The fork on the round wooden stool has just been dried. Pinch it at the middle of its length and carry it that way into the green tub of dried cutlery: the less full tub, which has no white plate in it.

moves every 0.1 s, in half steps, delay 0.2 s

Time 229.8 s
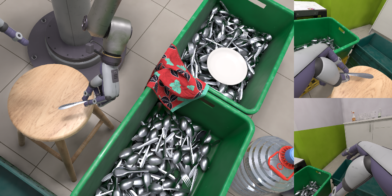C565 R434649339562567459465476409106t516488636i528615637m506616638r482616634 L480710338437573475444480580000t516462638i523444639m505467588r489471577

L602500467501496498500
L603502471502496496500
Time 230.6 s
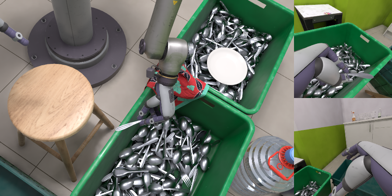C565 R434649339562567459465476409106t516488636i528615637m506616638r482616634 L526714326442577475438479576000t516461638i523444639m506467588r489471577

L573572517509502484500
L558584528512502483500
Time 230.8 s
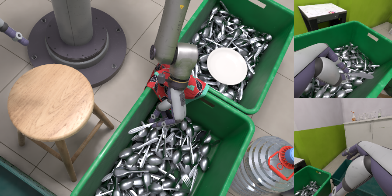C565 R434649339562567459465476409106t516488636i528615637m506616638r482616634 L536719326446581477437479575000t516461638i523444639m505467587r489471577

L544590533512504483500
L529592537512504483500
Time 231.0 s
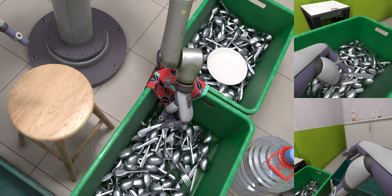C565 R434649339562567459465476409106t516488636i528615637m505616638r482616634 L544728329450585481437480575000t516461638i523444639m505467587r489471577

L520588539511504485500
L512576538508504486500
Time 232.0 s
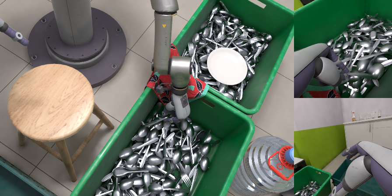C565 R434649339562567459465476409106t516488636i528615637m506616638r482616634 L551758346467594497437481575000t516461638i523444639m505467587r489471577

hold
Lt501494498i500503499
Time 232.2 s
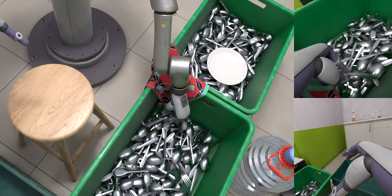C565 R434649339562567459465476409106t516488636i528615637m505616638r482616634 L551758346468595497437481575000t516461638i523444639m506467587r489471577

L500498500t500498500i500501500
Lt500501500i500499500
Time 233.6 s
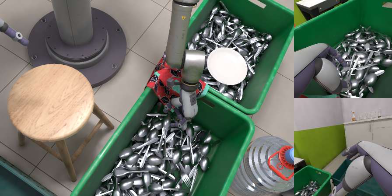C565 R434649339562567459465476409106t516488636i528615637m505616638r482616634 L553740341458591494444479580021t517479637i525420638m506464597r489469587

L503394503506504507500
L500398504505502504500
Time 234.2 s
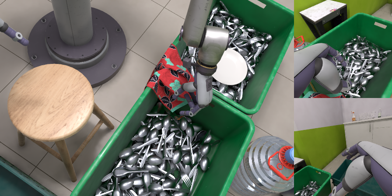C565 R434649339562567459465476409106t516488636i528615637m505616638r482616634 L554708341454589498447474581020t517479637i525420638m505464599r489469588

hold
hold
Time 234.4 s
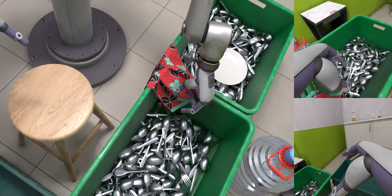C565 R434649339562567459465476409106t516488636i528615637m505616638r482616634 L554704342453588498447474581020t517479637i525420638m505464599r489469588

hold
hold
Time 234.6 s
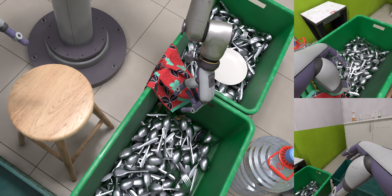C565 R434649339562567459465476409106t516488636i528615637m506616638r482616634 L554704342453588498447474581020t517479637i525420638m506464599r489469588

hold
hold
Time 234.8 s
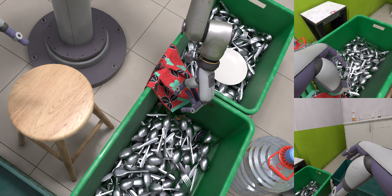C565 R434649339562567459465476409106t516488636i528615637m506616638r482616634 L554704342453588498447474581020t517479637i525420638m505464599r489469588

hold
hold
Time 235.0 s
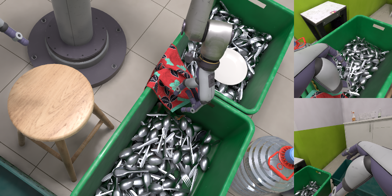C565 R434649339562567459465476409106t516488636i528615637m506616638r482616634 L554704342453588498447474581020t517479637i525420638m506464599r489469588

hold
hold
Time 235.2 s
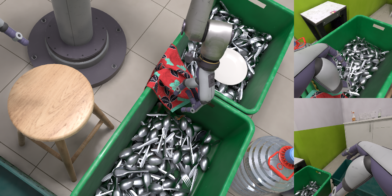C565 R434649339562567459465476409106t516488636i528615637m506616638r482616634 L554704342453588498447474581020t517479637i525420638m505464599r489469588

hold
hold
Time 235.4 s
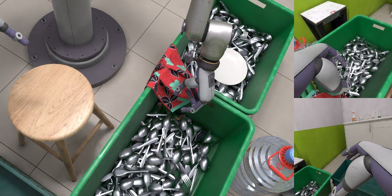C565 R434649339562567459465476409106t516488636i528615637m505616638r482616634 L554704342453588498447474581020t517479637i525420638m506464599r489469588

done
